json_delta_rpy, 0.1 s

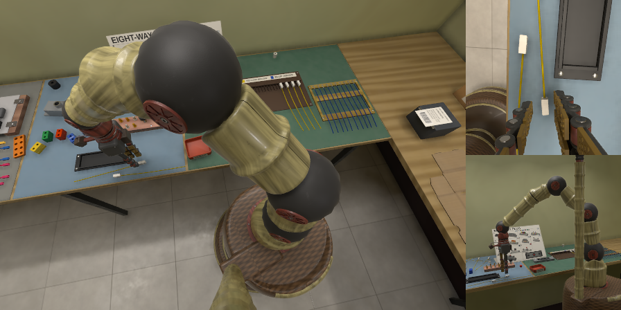R 462 336 57, 0 0 -100, 98 -21 0, 28. Base. Camera 28 166 736, 37 -20 -91, -47 -88 0

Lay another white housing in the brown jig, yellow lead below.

{"arm": {"position": {"x": 0.8, "y": 0.3, "z": -6.4}, "rotation": {"roll": -0.1, "pitch": 0.1, "yaw": 0.3}, "grip": 0.14}}
